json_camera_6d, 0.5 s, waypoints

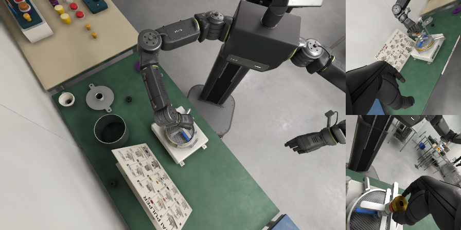R 51 41 914, -7 36 93, 98 -16 14, 23, tips 12 15 104, 12 65 105, 5 36 62, -8 34 55, -18 33 50. L 483 117 791, -8 36 93, 97 -18 15, 22, tips 12 -15 104, 12 -63 105, 5 -36 62, -8 -34 55, -18 -33 50. Base. Camera 1844, 7 -36 -93
{"right": {"position": [0.051, 0.041, 0.914], "rotation": [-0.200, -0.918, 0.342, 0.977, -0.161, 0.141], "gripper": 0.023, "thumb": [0.012, 0.015, 0.104], "index": [0.012, 0.065, 0.105], "middle": [0.005, 0.036, 0.062], "ring": [-0.008, 0.034, 0.055], "little": [-0.018, 0.033, 0.050]}, "left": {"position": [0.483, 0.117, 0.791], "rotation": [-0.222, -0.915, 0.337, 0.972, -0.181, 0.149], "gripper": 0.022, "thumb": [0.012, -0.015, 0.104], "index": [0.012, -0.063, 0.105], "middle": [0.005, -0.036, 0.062], "ring": [-0.008, -0.034, 0.055], "little": [-0.018, -0.033, 0.050]}, "base": [0.000, 0.000, 0.000]}

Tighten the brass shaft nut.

{"right": {"position": [0.051, 0.042, 0.914], "rotation": [-0.120, -0.930, 0.349, 0.990, -0.084, 0.115], "gripper": 0.016, "thumb": [0.013, 0.020, 0.104], "index": [0.013, 0.061, 0.105], "middle": [0.005, 0.037, 0.061], "ring": [-0.008, 0.034, 0.055], "little": [-0.018, 0.033, 0.050]}, "left": {"position": [0.482, 0.117, 0.791], "rotation": [-0.221, -0.910, 0.351, 0.972, -0.178, 0.150], "gripper": 0.022, "thumb": [0.012, -0.015, 0.104], "index": [0.012, -0.063, 0.105], "middle": [0.005, -0.036, 0.062], "ring": [-0.008, -0.034, 0.055], "little": [-0.018, -0.033, 0.050]}, "base": [0.000, 0.001, 0.000]}
